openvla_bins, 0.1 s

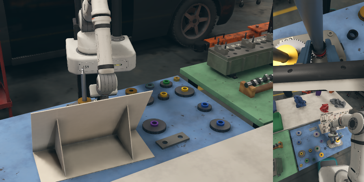R -158 19 1660, -20 23 95, 97 -11 23, 29. Base. Camera 902, 2 -88 -48

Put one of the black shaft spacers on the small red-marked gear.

128 129 129 128 128 128 31 128 128 128
